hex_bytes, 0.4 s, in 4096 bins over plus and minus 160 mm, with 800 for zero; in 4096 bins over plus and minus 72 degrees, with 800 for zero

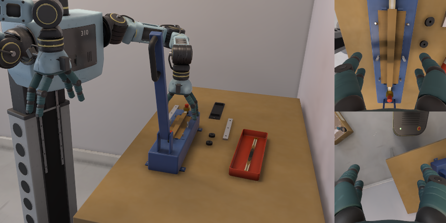R -269 336 854, 0 100 0, 57 0 82, 112, tips 19 -66 131, 19 66 131, -19 66 131, -19 -66 131. L 61 517 1242, 0 100 0, 97 0 -24, 109, tips 18 63 132, 19 -62 132, -19 -62 133, -19 61 132. Base. Camera 640, 1 38 92, 100 -3 0

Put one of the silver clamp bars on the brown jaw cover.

8008008008008008000008008008008008008008008008008008008008548567C580080080021480076A7FD8008907F98008A07F48007697F6800800800
